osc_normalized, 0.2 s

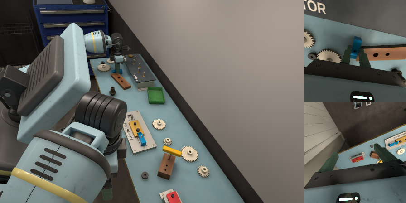R 377 -210 309, 0 0 -100, 0 100 0, 110. L 453 651 35, 0 0 -100, 18 -98 0, 23. Base. Camera 390 -459 777, 22 71 -67, 98 -19 11

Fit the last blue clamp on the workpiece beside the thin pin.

[0.000, 0.000, 0.000, 0.000, 0.000, 0.000, -1.00, 0.000, 0.000, 0.000, 0.000, 0.000, 0.000, 1.00, 0.000, 0.000, 0.000]
